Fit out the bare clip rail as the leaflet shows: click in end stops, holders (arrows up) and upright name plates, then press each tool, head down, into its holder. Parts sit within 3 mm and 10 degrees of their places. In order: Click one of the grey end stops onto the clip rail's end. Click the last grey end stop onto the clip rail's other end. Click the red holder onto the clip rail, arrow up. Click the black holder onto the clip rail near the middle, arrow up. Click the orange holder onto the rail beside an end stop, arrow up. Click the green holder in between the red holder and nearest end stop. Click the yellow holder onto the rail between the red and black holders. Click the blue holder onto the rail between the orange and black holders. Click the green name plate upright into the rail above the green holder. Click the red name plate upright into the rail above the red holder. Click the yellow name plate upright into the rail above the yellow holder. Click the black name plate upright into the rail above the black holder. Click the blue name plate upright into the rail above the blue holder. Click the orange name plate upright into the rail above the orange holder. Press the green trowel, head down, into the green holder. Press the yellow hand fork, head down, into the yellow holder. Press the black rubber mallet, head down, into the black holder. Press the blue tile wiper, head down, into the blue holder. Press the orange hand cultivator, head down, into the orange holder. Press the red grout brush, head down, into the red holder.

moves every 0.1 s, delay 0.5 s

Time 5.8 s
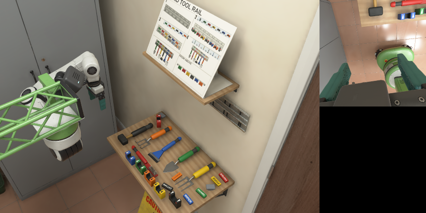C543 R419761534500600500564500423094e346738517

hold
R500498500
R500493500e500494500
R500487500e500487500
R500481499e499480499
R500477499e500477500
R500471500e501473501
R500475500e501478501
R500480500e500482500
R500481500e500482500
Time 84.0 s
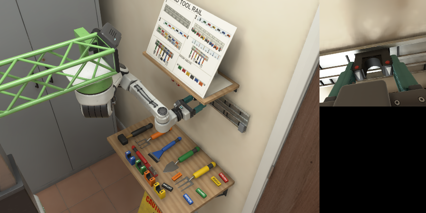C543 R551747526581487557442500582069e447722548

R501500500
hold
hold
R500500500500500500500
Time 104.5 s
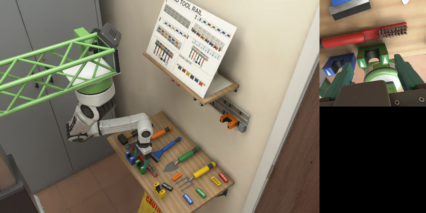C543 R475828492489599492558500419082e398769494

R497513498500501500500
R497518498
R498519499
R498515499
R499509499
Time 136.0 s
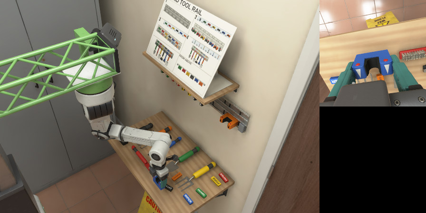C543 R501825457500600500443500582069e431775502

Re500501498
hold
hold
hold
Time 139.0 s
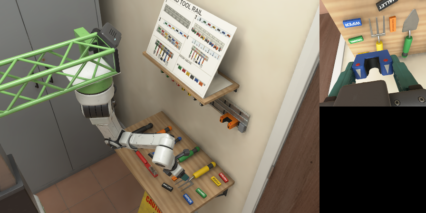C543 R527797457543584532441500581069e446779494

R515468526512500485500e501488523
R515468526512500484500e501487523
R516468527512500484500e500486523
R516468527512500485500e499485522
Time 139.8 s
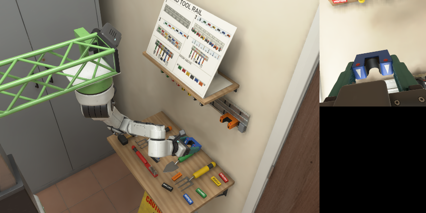C543 R539771477571547553440500580069e448771508

R524472532512500485500
R527475531511500486500e503489511
R524484525508500490500
R518493516504500495500
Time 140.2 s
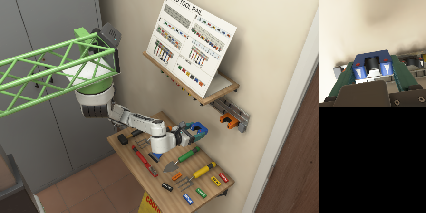C543 R547758489578521559440500580069e448765518

R509498508501500498500
R503500502
R500500500
hold
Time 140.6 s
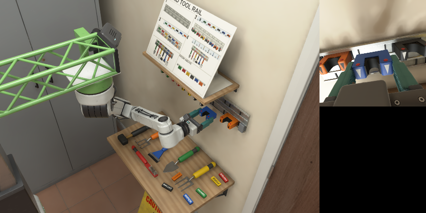C543 R558747502580495560440501580069e449759525

hold
R504500502
R507500504
R508500505
R506500504
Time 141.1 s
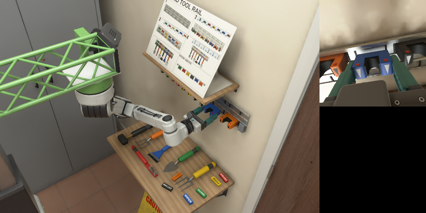C543 R561746505580491560440501580069e450757526

R505501501
R503503498500500501500
R502501499498502503500
R502499501496503505500
R502498502496503506500
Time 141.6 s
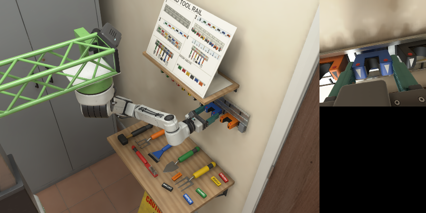C543 R564747506579491560440501580069e451757526

R501498501497502504500
hold
hold
R500500500
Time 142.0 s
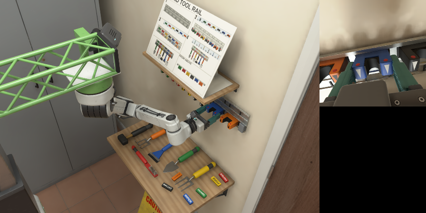C543 R565747506580493560440501580069e452757526

hold
hold
R503500502
R505499503
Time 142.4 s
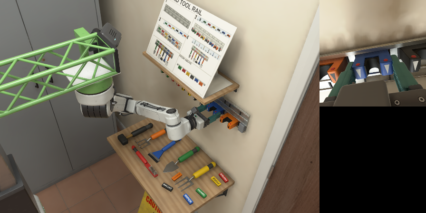C543 R565746507582500558442501582069e452755528

R506499504
R507499505
R507500506
R507500505
R504500502
R501500500
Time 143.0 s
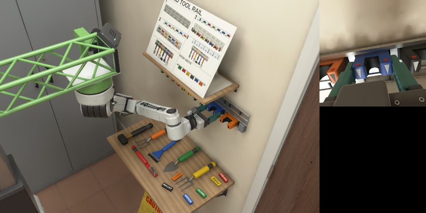C543 R566746507582500558442501582069e453754528

hold
R501500500
hold
hold
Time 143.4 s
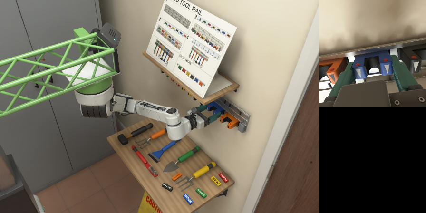C543 R566746507582500558442501582069e453754528

R500500500500500500500
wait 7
R500500500500500500510
hold
hold
hold
R497499498
R489499491
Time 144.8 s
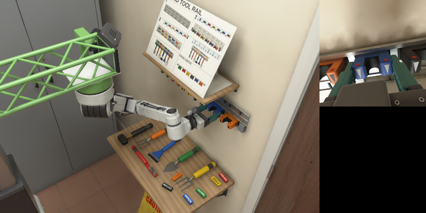C543 R566746507582500557443501582069e453754528

R480501484497500500500
R478507479486499498500
R481514478476498496500
R487519478471497494500
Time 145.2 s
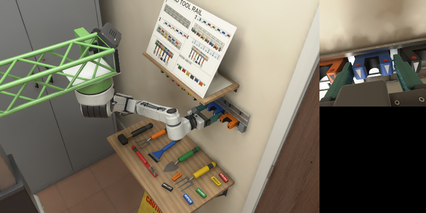C543 R566747507582500557443501582079e452754528

R491522479471496494500
R494524480471495495500
R496525481471494495500e495526463
R498526482471492495500e495524461
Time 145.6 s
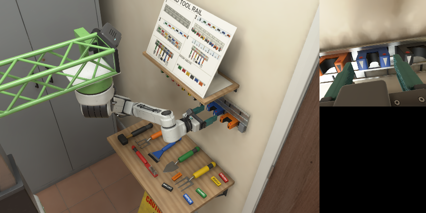C543 R559748502582504558442508581079e449758526

R499526483471491495500e497521461
R499525484472490496500e499518462
R499525484473489496500e500517462
R499524485473488496500
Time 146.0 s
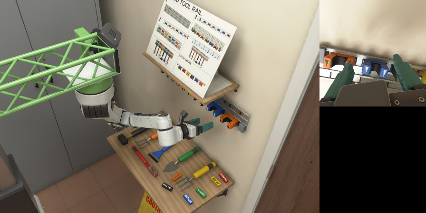C543 R554757493580522556440544567079e446769513

R500524485473487497500
R500524486474485498500
R500524485475484498500
R500525486475483498500
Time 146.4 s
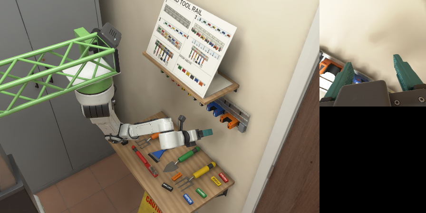C543 R554767486575541553437570535079e444778497

R500524486476482498500
R500524486477481499500
R500524486477481500500
R501524486478480500500
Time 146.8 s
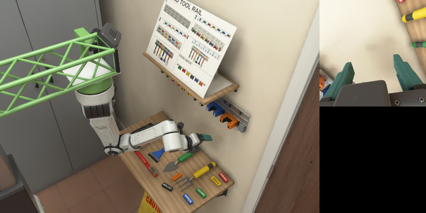C543 R554778480567558547438578493079e445783481

R501524486479479501500
R500524487480478501500e511498469
R500524487481477502500e511497472
R500524487482476503500
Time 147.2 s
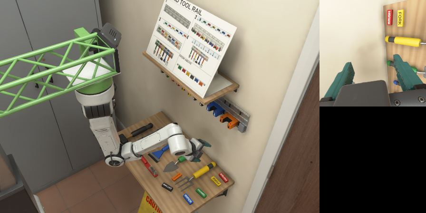C543 R554788474557572540447569451079e447785468

R501525487482476503500
R501525487483475504500
R500525488485475505500
R500526487486475505500
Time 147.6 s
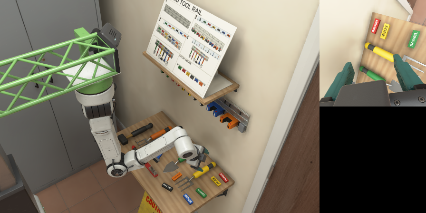C543 R554798468545584531467548419079e451785454

R500527488486474506500e519489476
R501527489487473507500
R501527489489473508500
R500529490490474508500
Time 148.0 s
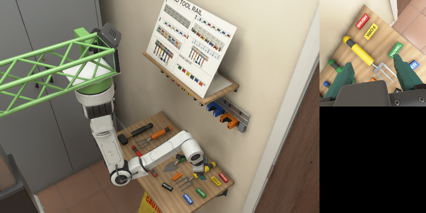C543 R554810462528594520502520402079e458781437

R499529492491475508500
R499524495494482506500
R500516497497489504500
R499508500
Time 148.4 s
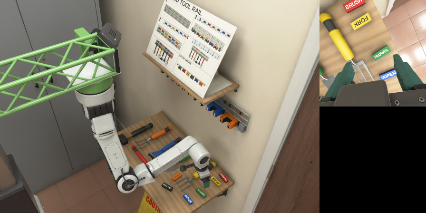C543 R554821458515598511534505406079e464778429

hold
R500500500
hold
R500500500499500500495
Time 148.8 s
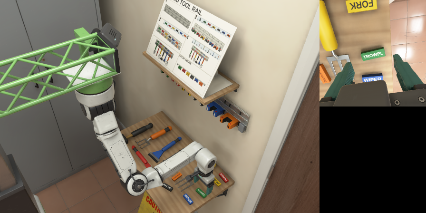C543 R554832454502600501563500422079e473772423

R500504500
R500511500
R500517499
R499520500
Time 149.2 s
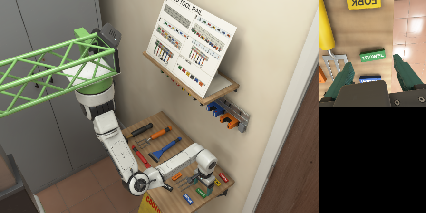C543 R554835454500600500566500425079e475771423

R500518500
R500512500
R500506500
hold
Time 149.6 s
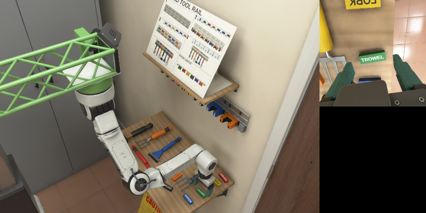C543 R554838454500600500566500425074e475771423

hold
hold
hold
R500500500500500500460
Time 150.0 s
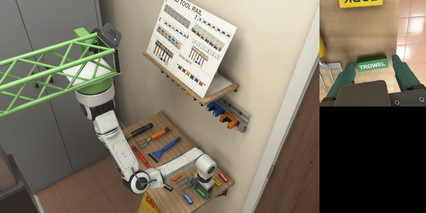C543 R554844454500600500566500425074e475772425

R500500500500500500460
R500499500500500500460
hold
R500500499500500500460
R500500499500500500460
R500500499500500500490
R500500500500500500490
R499498500500500500490
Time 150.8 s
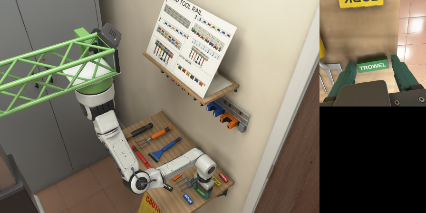C543 R554844454500600500566500425067e475772425

R499488500e497501501
R499476502500500499500
R496463510503500495500
R492454520507500492500
R487452529509500490500
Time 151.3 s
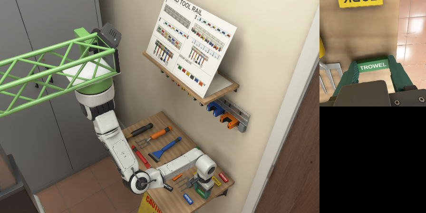C543 R554844454500600500566500425059e475772425

R484455535509501489500
R482459539509501489500
R481461541510501489500
R481462542511500488500
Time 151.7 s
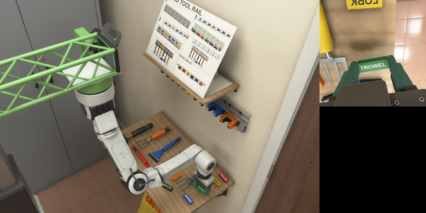C543 R553835456503600501566499425059e472773424

R481462543511500487500
R481463544511500487500
R480463545511500487500
R480464545511500487500
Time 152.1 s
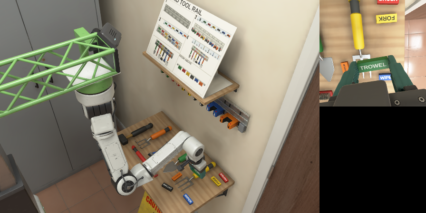C543 R547816469519597513565498424059e460778428

R480465545512501487500e492499492
R480465545512501487500e495499494
R480465545512500487500
R480465545512500486500
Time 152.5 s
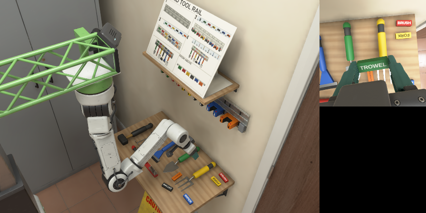C543 R540800487537589527564497424059e449782434

R480465546512500486500
R480465546512500486500
R480465546512500486500
R480466546512500486500
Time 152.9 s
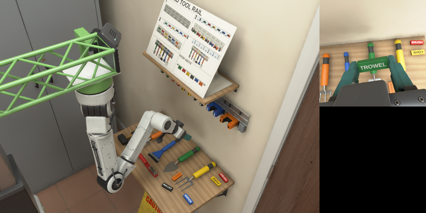C543 R532785506554575540563497422059e446782433

R480466547511500487500
R481466547511500487500
R481466547511500487500
R482467547511500487500
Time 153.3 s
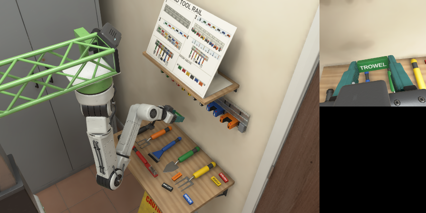C543 R524770525567555550562497421059e444783438

R482467548511499487500
R483468548511499488500
R486468548510500489500
R491470550510500489500
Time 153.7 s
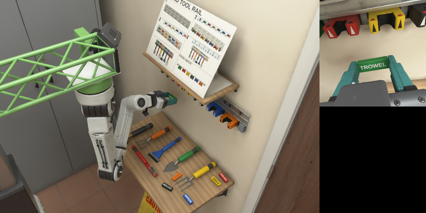C543 R516756545576532557561498421059e443785450

R497473548509499490500
R506483535506499493500e496493532
R511493521503499496500
R508499509
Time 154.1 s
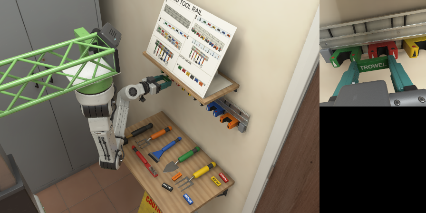C543 R509742565579509560561499421059e442786466

hold
hold
R502500499
R507498501500501500500
